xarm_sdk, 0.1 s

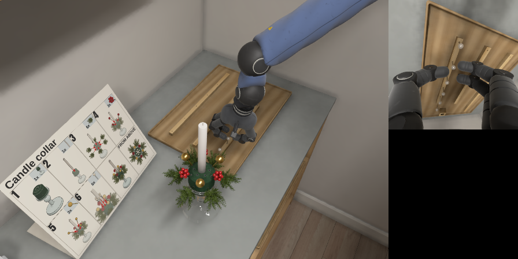R 713 -453 76, 23 -14 -96, 95 24 20, 15, tips 0 -20 159, 15 18 160, -15 18 160. Base. Camera 400 226 898, 38 -57 -73, -83 -56 0
arm.set_servo_cartesian([713.2, -453.3, 75.7, 168.5, 10.9, 102.2])
arm.set_gripper_position(86)
arm.move_thumb(0.0, -19.9, 158.9)
arm.move_index(15.2, 18.0, 159.8)
arm.move_middle(-15.2, 18.1, 159.8)
base.move(0.0, 0.0, 0.0)

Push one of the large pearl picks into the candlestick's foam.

arm.set_servo_cartesian([720.3, -457.7, 51.7, 168.3, 10.9, 102.1])
arm.set_gripper_position(85)
arm.move_thumb(0.0, -20.7, 158.1)
arm.move_index(15.2, 18.3, 159.4)
arm.move_middle(-15.2, 18.7, 159.7)
